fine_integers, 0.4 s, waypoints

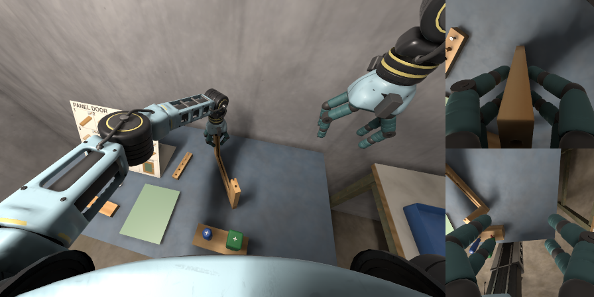R 359 -270 449, 0 0 -100, -34 -94 0, 68, tips 19 -42 131, 19 42 131, -19 42 131, -19 -42 131. L 569 26 143, 0 2 -100, 29 -96 -2, 18, tips 19 16 130, 19 -18 131, -19 -18 131, -19 16 130. Base. Head 0 55. Camera 126 -2 720, 57 0 -82, 0 -100 0
35913,-26957,44854,-30927,5446,-55,6793,1873,-4189,13066,1857,4224,13119,-1857,4217,13110,-1857,-4193,13090,56930,2554,14311,-30908,-4511,16,1759,1854,1573,13025,1857,-1806,13100,-1857,-1787,13078,-1857,1604,13049,0,0,0,-16,9613

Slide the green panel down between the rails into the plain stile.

35915,-26949,44836,-30925,5444,-53,6828,1871,-4233,13062,1857,4276,13110,-1857,4257,13104,-1857,-4237,13088,56567,2927,23244,-30913,-4521,48,3650,1854,2573,13025,1857,-2706,13100,-1857,-2687,13078,-1857,2604,13049,1,0,-3,11,9613
